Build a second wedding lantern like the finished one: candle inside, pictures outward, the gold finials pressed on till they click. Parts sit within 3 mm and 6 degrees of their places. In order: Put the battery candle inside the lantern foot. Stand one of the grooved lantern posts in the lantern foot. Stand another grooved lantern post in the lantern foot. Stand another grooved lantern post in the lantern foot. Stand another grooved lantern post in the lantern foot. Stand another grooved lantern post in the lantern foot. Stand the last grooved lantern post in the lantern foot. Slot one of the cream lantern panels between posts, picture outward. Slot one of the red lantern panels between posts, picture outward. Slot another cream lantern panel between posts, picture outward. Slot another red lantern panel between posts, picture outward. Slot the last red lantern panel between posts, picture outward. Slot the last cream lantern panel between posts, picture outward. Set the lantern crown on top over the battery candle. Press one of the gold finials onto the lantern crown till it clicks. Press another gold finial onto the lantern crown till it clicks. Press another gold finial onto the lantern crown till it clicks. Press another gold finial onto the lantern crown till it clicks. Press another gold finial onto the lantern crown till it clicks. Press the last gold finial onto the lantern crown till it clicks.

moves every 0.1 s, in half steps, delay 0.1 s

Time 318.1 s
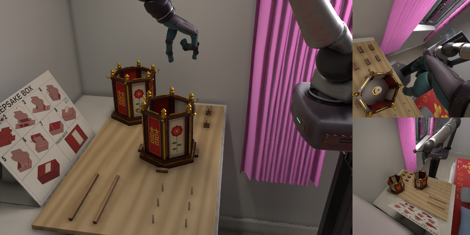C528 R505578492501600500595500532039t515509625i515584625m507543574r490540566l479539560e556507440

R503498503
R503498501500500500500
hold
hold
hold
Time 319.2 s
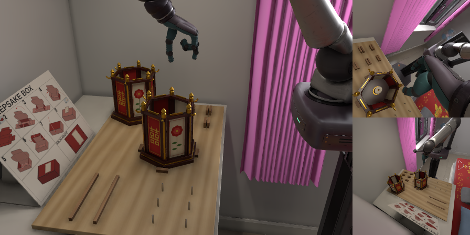C528 R505577492500600500595500533039t515509625i515584625m507543574r490540566l479539560e556507440

done
